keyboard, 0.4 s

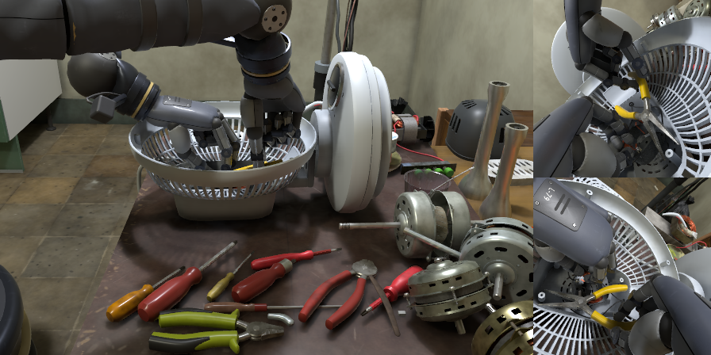R -3 303 639, -2 96 -26, 21 26 94, 0, tips 15 39 123, 18 58 125, 7 45 63, -10 43 56, -22 42 51. L -70 347 702, 32 95 4, -94 33 -8, 3, tips 16 -40 122, 24 -57 124, 6 -59 123, -10 -41 61, -21 -41 55. Camera 396, 1 45 89, 100 -2 0

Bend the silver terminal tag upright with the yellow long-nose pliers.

R> r1 thumb 2 0 0
